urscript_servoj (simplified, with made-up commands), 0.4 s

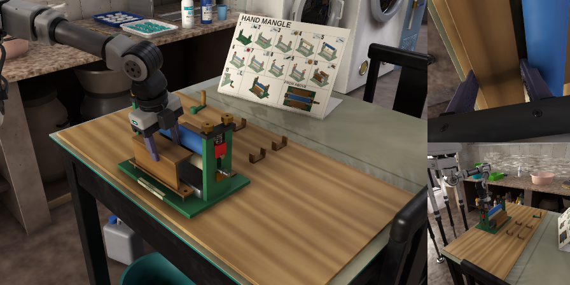R joints -69 100 97 136 99 74 -160, 616 13 123, 19 1 -98, 98 2 19, 55. Torso joints 660. Base. Camera 129 -673 609, 59 64 -49, 73 -68 0
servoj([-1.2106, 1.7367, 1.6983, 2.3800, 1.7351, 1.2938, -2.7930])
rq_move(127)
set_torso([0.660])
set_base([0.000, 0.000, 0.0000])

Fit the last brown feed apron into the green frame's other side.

servoj([-1.2171, 1.7357, 1.7035, 2.3977, 1.7456, 1.2931, -2.8055])
rq_move(149)
